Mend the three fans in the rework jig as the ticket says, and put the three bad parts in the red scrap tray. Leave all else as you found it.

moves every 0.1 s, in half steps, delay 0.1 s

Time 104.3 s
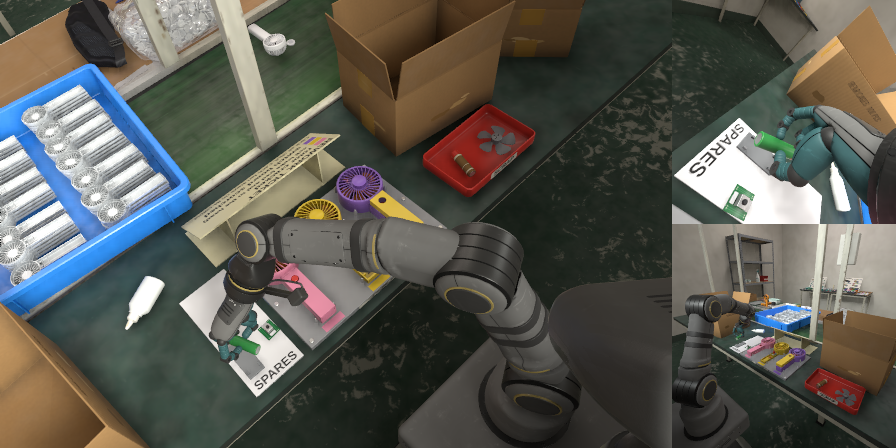C556 R441713341500600501425500434005t512526591i523549592m505537553e527646331

R597492582t506513493i494488492
R599498582
R600498584
R600500584t506513493
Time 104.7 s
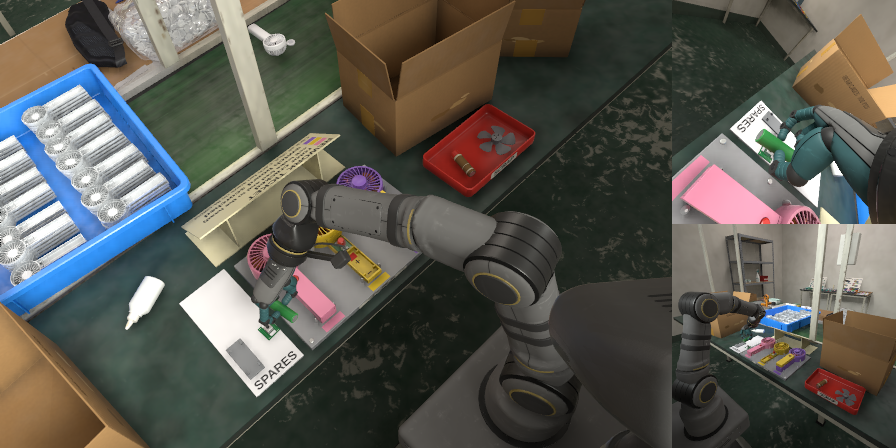C556 R458712355499600500425500434006t513526591i520550592m505538553e536642332

R601500586
R600500584
R600502584
R594512579
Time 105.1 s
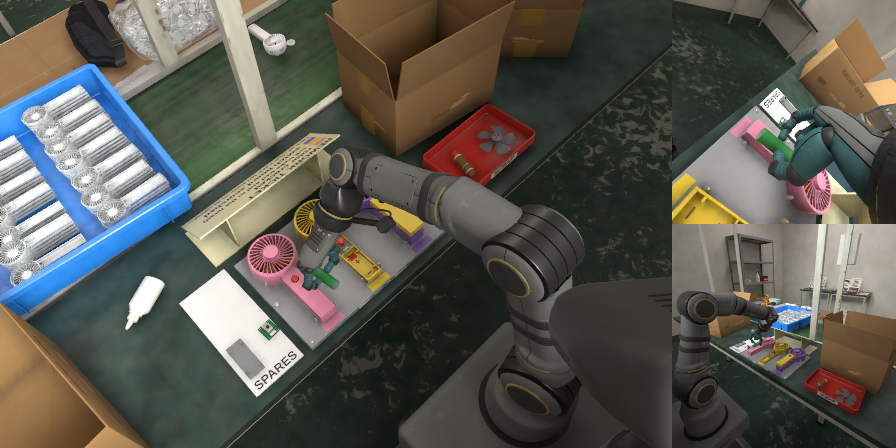C556 R476712369499600500425500434006t514525591i520550592m505538553e542641333

R583526570t506513493
R555538548
R529544524
R508534506
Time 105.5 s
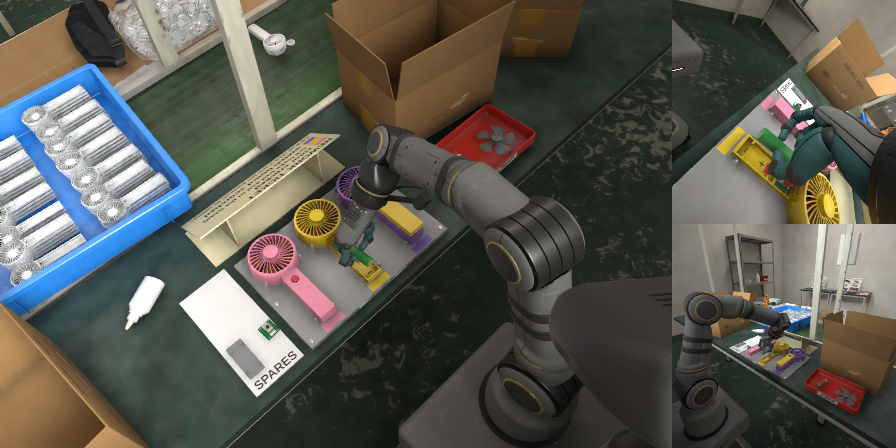C556 R489716380499600500425500434006t514525591i520550592m505538553e543642336

hold
hold
hold
hold
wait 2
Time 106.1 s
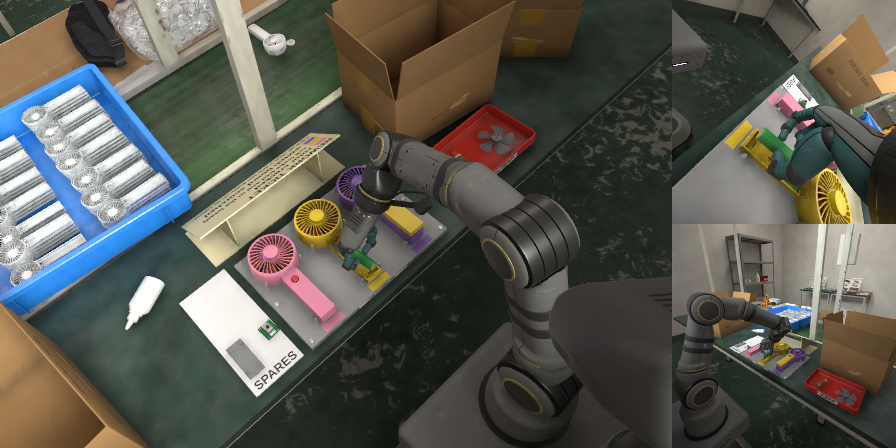C556 R489720380500600500425500434006t514525591i520550592m505538553e542642337

R499512503t507519488i500482487
R499524503t507524484i501478483
R501530502
R500526500t505526482i505478484e487504504
R500520500i505478485
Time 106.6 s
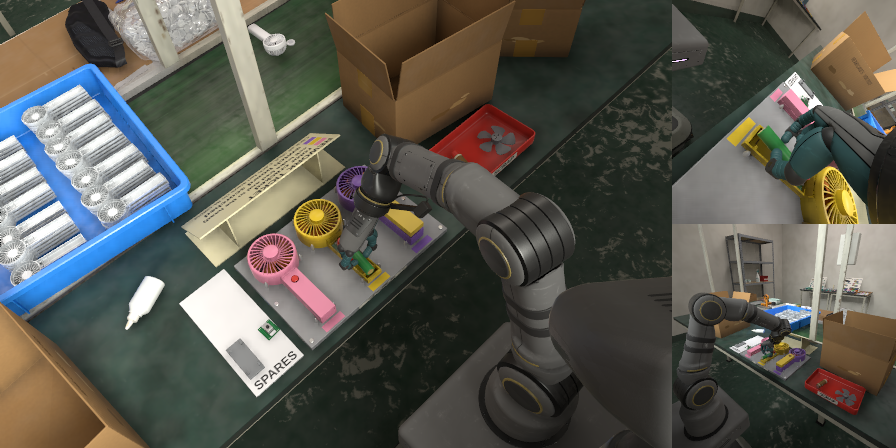C556 R489723381500600500425500434007t517525592i515550592m505538553e541643338

R500518500
R500520500
R503518501
hold
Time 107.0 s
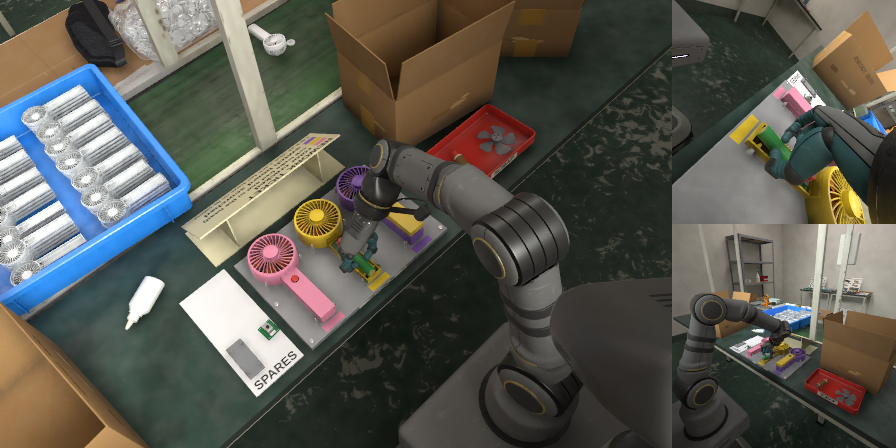C556 R489725381500600500425500433007t517525592i515550592m505538553e539643339

Rt500525483i505478484
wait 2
R500506500t500514493i502487493
R500500500t501500500i500499500
Rt500499500i500501500
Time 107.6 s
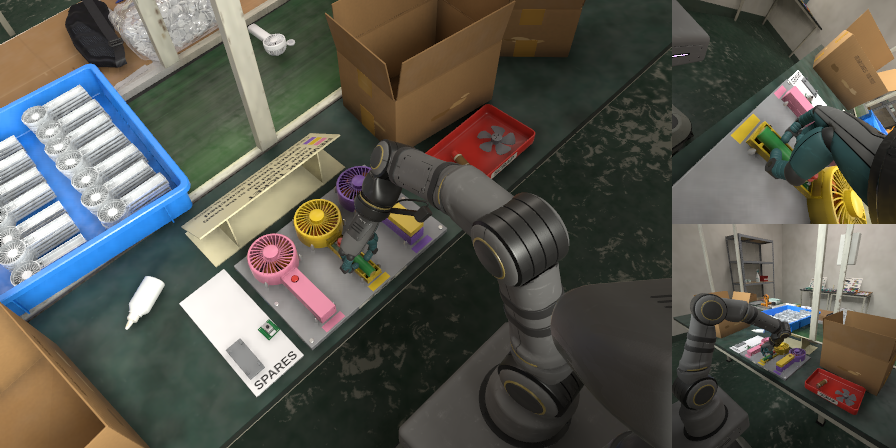C556 R489725381500600501425500434007t518525592i516550592m505538553e539643339

Rt499498500i497502500
Rt500497500i499503500
Rt500497500i499503500
Rt498495500i498506500m500499504
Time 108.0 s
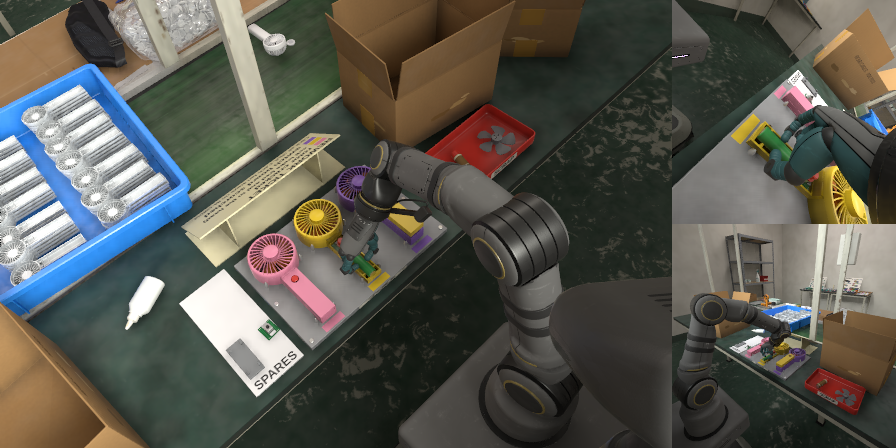C556 R489725380500600500425500434009t518523591i516552592m505538553e540643339

R501498502t497496500m500500505
Rt496497499m500500506
R501496502t497499499m500500505
R500482500t499502499m500500504
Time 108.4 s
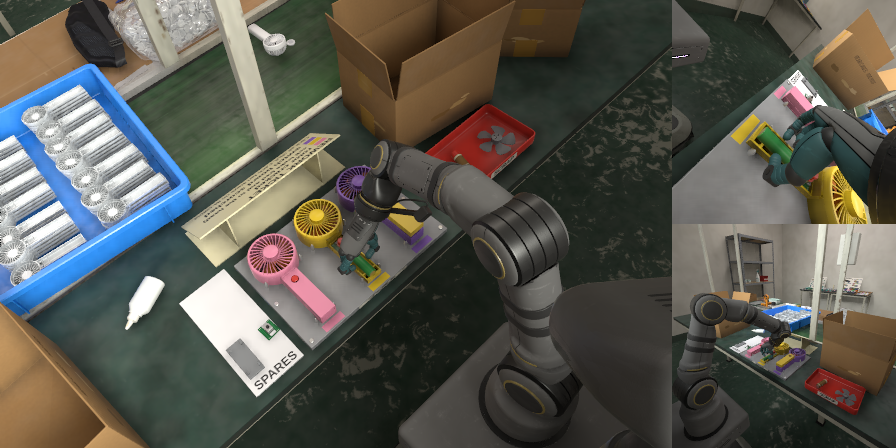C556 R489725380500600500425500434016t515518591i514557592m505537557e540643339

R500464500t500503500m500499503
R500452500
R501454502
R501468502m500500501
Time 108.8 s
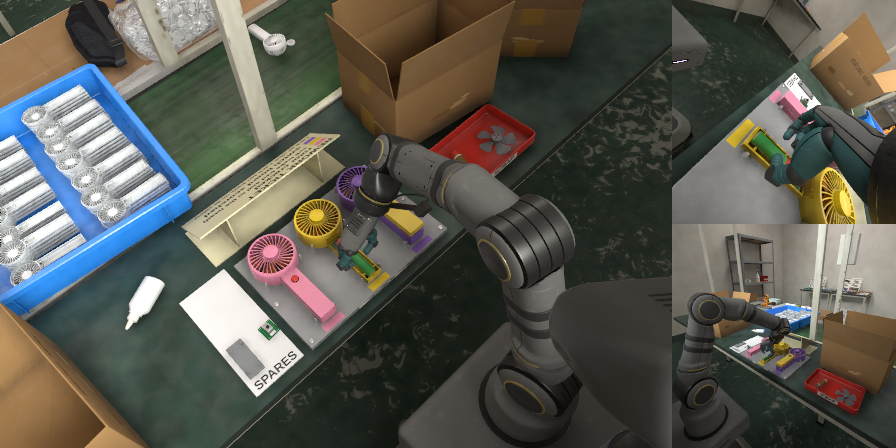C556 R489720380500600500425500434014t514520591i514558592m505536562e541642337

hold
hold
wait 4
R498502501
hold
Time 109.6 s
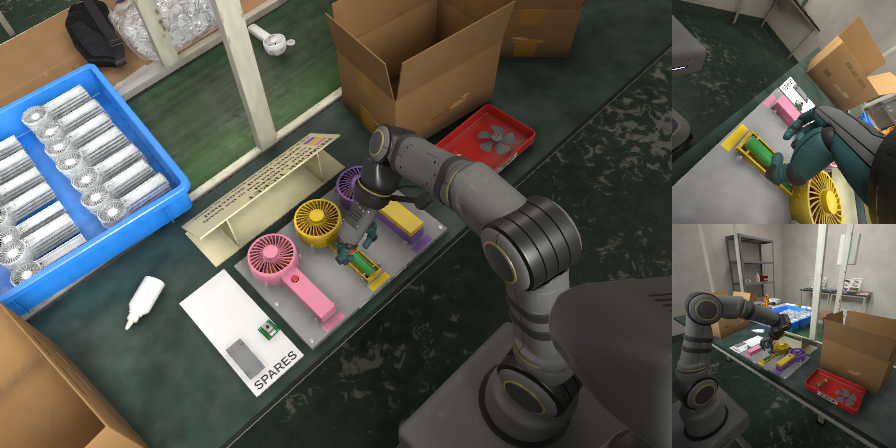C556 R489716381500600500425500434013t514521591i514558592m505536562e542642336

hold
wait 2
Rt501498503i500504504m500500503
Rt501490510i500513511m499502517
Rt500478513i501524512m498520535
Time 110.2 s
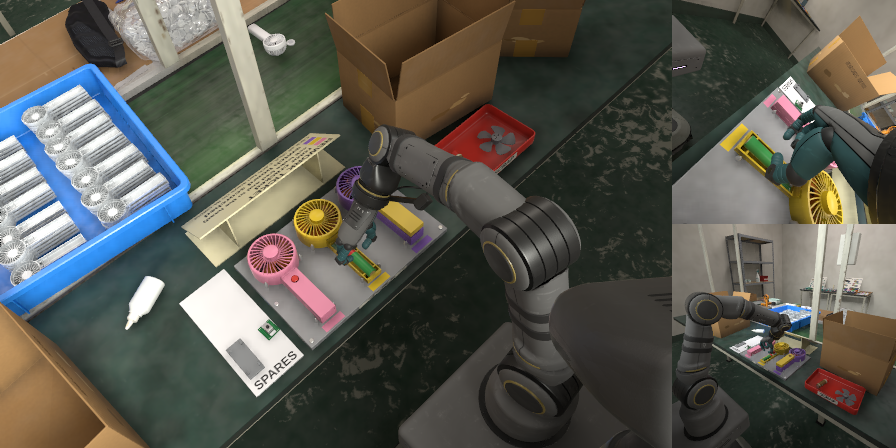C556 R489716380500600500425500434014t514521591i514558593m505536563e542642336

Rt499474510i503526507m498546538
Rt499478504i504518502m499546526
Rt499488500
Rt499495499m500517501
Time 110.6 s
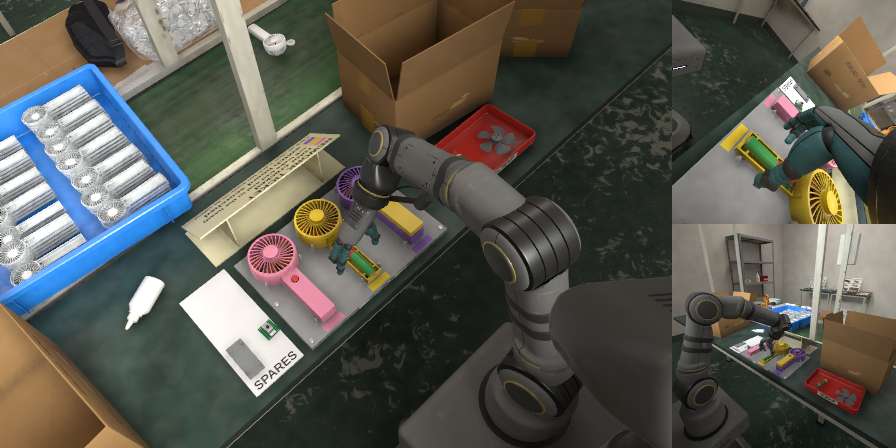C556 R489716380500600500425500434072t514495605i516587604m503572605e542642336

Rt499498499m500509499
hold
R503494501t500504501i500497501m500497499
R507476508t500510501i500491501m500489500
